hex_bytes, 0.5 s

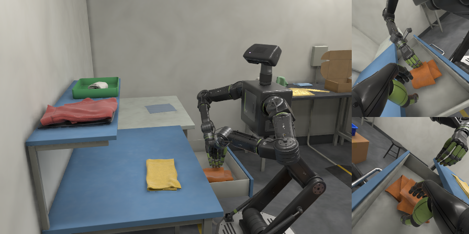R 225 830 1628, 8 99 -14, 13 -15 -98, 63, tips 15 8 124, 21 86 125, 4 86 125, -13 86 121, -27 89 109. L 216 708 1425, -2 100 9, 15 9 -99, 41, tips 15 -19 124, 21 -75 126, 4 -75 126, -13 -76 121, -27 -77 110. Base. Camera 1574, 0 31 95, 100 1 0

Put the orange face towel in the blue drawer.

7F47F58E27DE7FC80158D80080080080080080080080080080080080080080080080080080080080080091D800800800800800800800800800800800800800800800800800800
